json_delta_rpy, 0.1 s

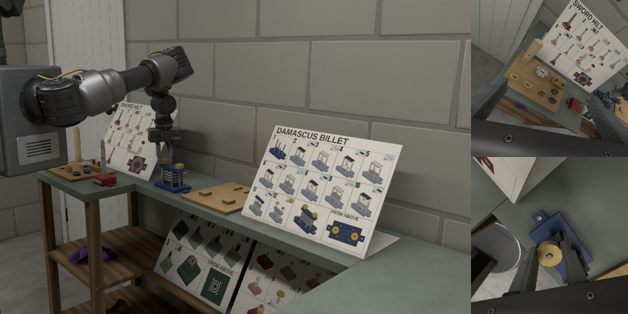R 583 -114 917, 0 0 -100, 81 -58 0, 30. L 351 427 1175, 73 -23 -64, 2 -93 36, 110. Base. Camera -618 -1226 1306, 81 54 -23, 56 -83 1

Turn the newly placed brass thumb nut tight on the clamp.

{"right": {"rotation": {"roll": 0.0, "pitch": 0.0, "yaw": -0.3}, "grip": 0.01}}
